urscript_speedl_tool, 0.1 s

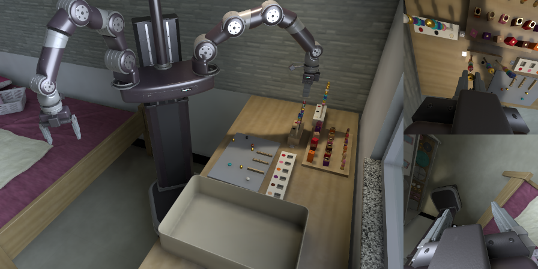R -555 651 901, 0 100 0, -97 0 -26, 94. L 490 726 1308, 0 100 0, -42 0 -91, 16. Base. Camera 951, -3 59 81, 100 4 0

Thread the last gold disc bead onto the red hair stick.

speedl(in_tool([0.000, 0.000, 0.000, 0.00, 0.00, 0.00]), a=5) # right
rq_move(0) # right
speedl(in_tool([0.001, -0.003, 0.042, 0.00, 0.00, 0.00]), a=5) # left
rq_move(254) # left
set_base([0.000, 0.000, 0.00])
